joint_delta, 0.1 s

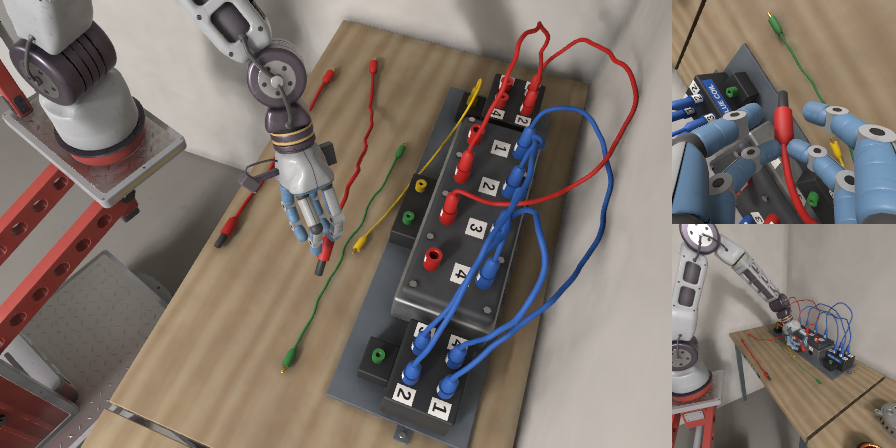R joints 78 16 121 -44 26 -111, 337 -543 156, -21 -45 -87, 28 82 -49, 33, tips 18 -25 146, 18 24 146, -18 10 144, -18 -10 144. Torso joints 361. Base. Camera 30 -827 852, 41 34 -85, 64 -77 1

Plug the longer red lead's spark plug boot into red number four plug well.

R512499471616479467501t500500500i500501500m500482491r500519490 B500500500
